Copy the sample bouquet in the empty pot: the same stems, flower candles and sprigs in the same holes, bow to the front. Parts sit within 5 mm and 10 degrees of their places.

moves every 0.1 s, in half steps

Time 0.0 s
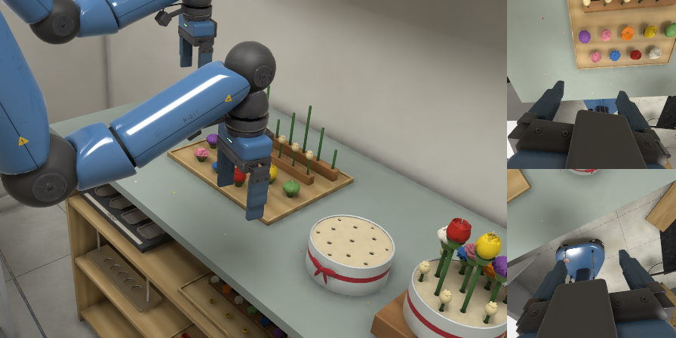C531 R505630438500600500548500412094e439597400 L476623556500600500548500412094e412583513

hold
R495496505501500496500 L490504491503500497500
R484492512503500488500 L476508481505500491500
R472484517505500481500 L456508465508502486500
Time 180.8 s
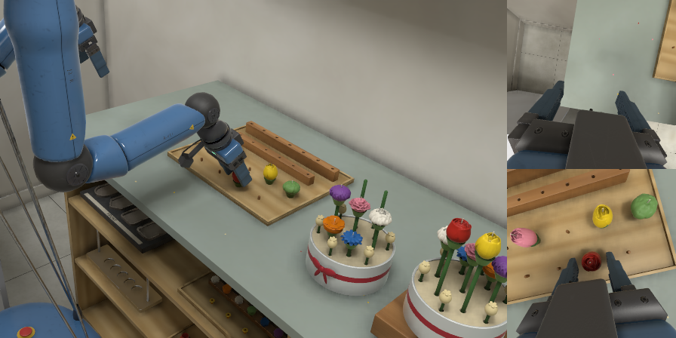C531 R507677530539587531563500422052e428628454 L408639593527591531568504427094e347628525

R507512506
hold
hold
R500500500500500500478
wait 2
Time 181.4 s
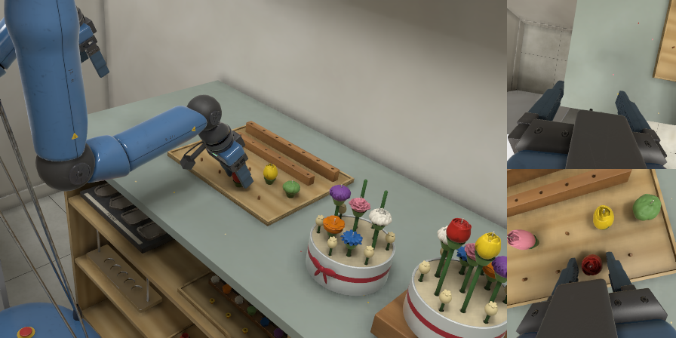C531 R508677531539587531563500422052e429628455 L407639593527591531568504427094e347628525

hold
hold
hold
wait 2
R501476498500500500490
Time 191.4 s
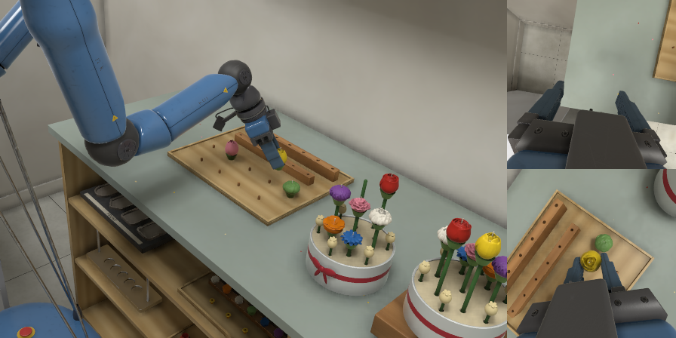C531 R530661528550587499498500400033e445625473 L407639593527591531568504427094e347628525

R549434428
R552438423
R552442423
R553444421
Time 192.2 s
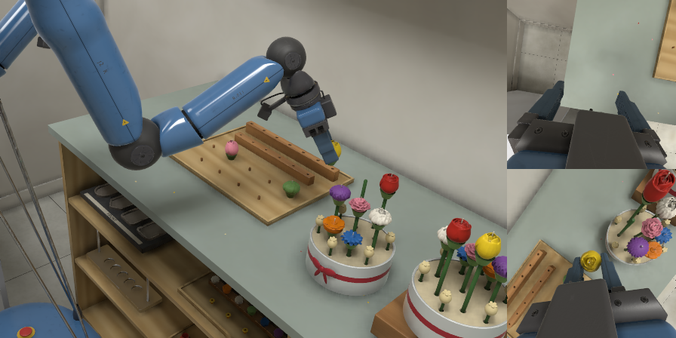C531 R554636493550587499498500400033e457623467 L407639593527591531568504427094e347628525

R555452420
R553460421
R547470428
R533490449
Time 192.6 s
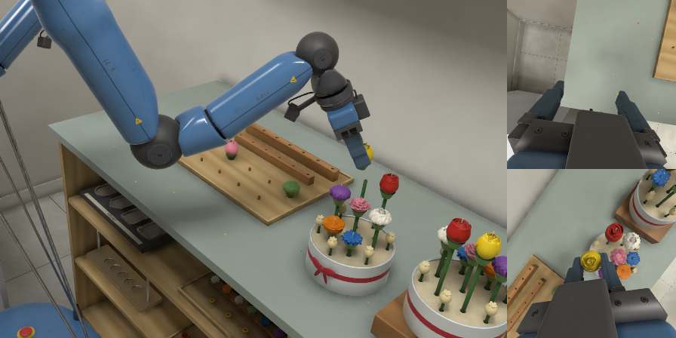C531 R565629477550587499498500400033e468619464 L408638593527591531568504427094e347628525

R518510472
R508510488500500500500
R501504496
hold
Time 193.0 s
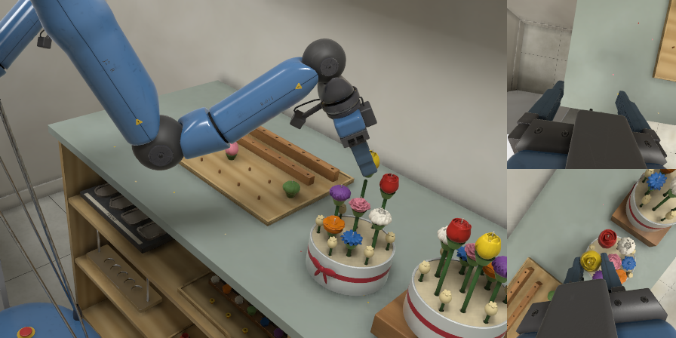C531 R567631474550587499498500400033e469619462 L407639593527591531568504427094e347628525

hold
R500506500
R499512502
R498516501
R498516499
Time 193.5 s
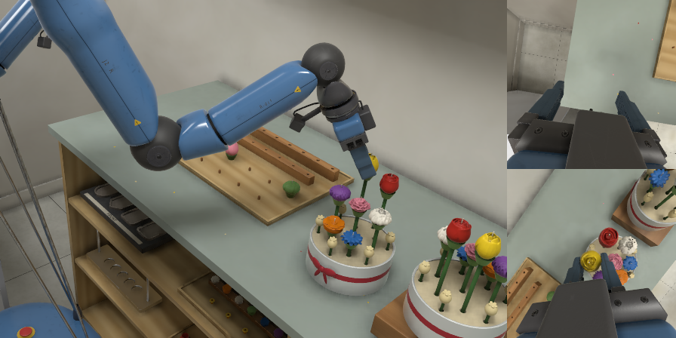C531 R567633475550587499498500400033e468619462 L408638593527591531568504427094e347628525

R500518500
R500520500
R500514500
hold
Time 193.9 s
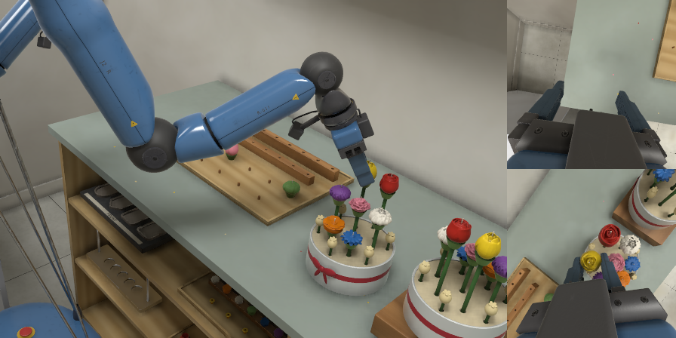C531 R567637475550587499498500400033e466620462 L407638593527591531568504427094e347628525

hold
R500502500500500500510
R500502500500500500509
hold
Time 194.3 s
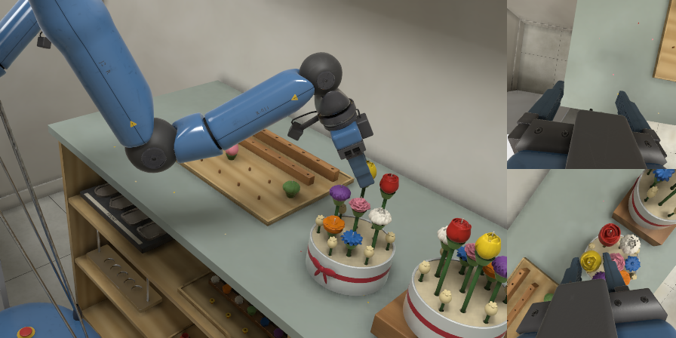C531 R566637475550587499498500400043e466620462 L407639593527591531568504427094e347628525

hold
hold
hold
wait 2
R500476500
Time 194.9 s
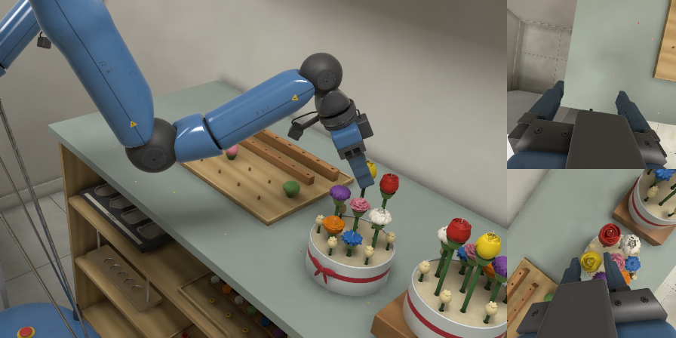C531 R566637475550587499498500400042e466620462 L407639593527591531568504427094e347628525

R500452500500502500500
R496434499499504498500
R488426499498506493540
R464440496498510485540
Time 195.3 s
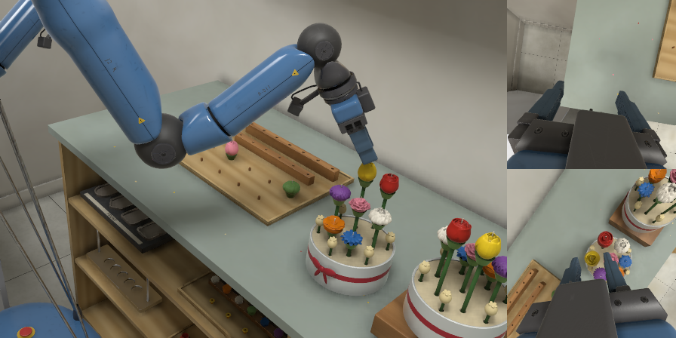C531 R565622474554584497495499400042e469618463 L408639593527591531568504427094e347628525

R435466495497514481540
R415492493496518478540
R408506493496520476540
R408514493496518476538
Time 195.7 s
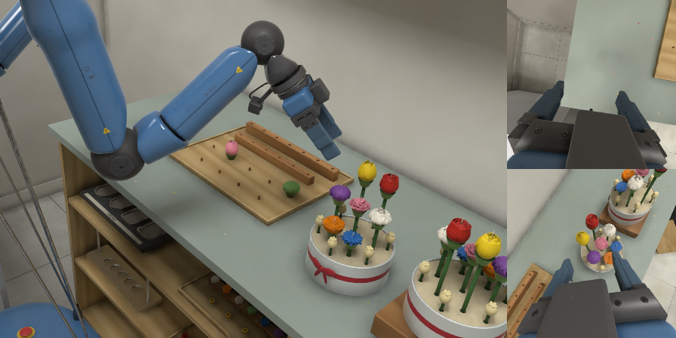C531 R546620473566574487481499402078e451625462 L407639593527591531568504427094e347628525

R417516494496516476500
R433514494497514481500
R453510497497510487500
R478506498
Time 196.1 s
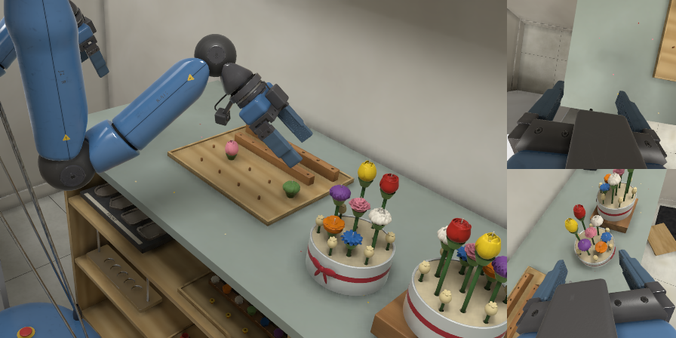C531 R533623472574564479472500404094e430628456 L407638593527591531568504427094e347628525

R494502498
hold
hold
hold
hold
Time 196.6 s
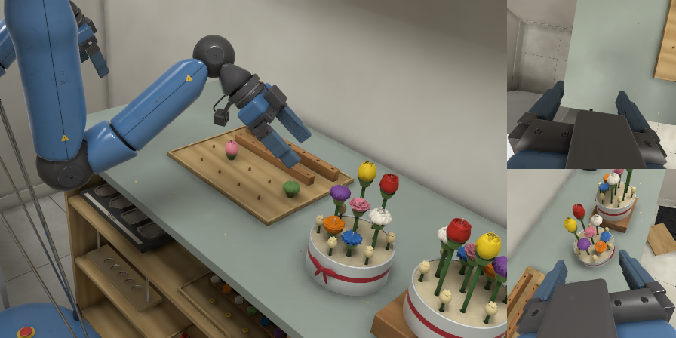C531 R533623472573565479472500404094e429628455 L408639593527591531568504427094e347628525

hold
hold
hold
hold
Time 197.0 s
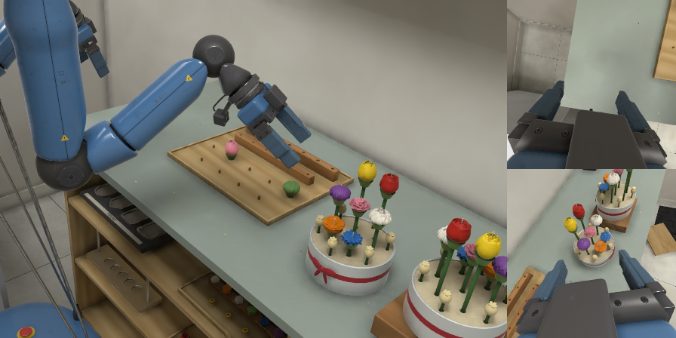C531 R533623472573565479472500404094e429628455 L407639593527591531568504427094e347628525

hold
hold
hold
hold
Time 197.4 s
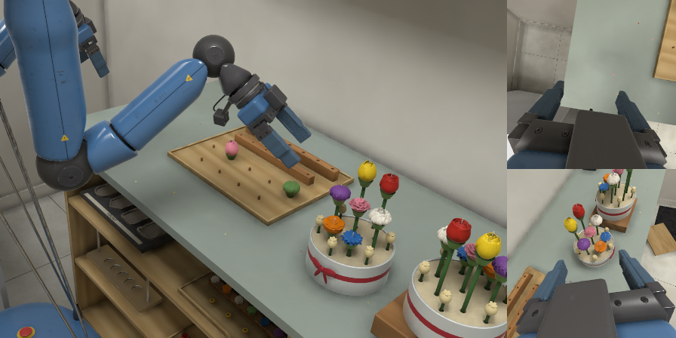C531 R533623472573565479473500404094e429628455 L407639593527591531568504427094e347628525

done
